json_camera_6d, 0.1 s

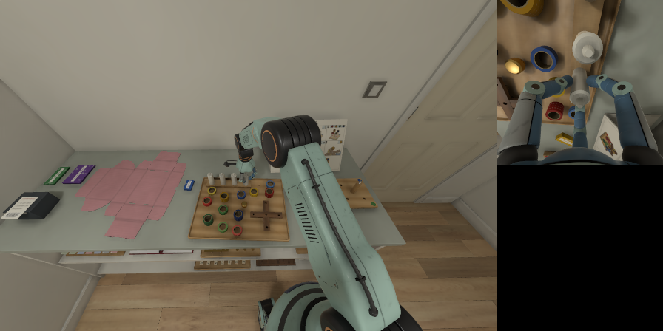R -16 66 878, 0 67 74, 42 -67 61, 24, tips 0 -21 146, 17 10 147, -18 10 147. Base. Head -8 48. Camera 766, 0 -67 -74
{"arm": {"position": [-0.016, 0.066, 0.878], "rotation": [-0.908, -0.311, 0.282, 0.420, -0.672, 0.610], "gripper": 0.024, "thumb": [0.000, -0.021, 0.146], "index": [0.017, 0.010, 0.147], "middle": [-0.018, 0.010, 0.147]}, "base": [0.000, 0.000, 0.000], "head": [-0.132, 0.832]}

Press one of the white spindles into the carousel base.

{"arm": {"position": [-0.016, 0.066, 0.878], "rotation": [-0.908, -0.311, 0.282, 0.420, -0.672, 0.610], "gripper": 0.007, "thumb": [0.000, 0.007, 0.130], "index": [-0.015, -0.008, 0.122], "middle": [0.016, -0.009, 0.121]}, "base": [0.000, 0.000, 0.000], "head": [-0.132, 0.832]}
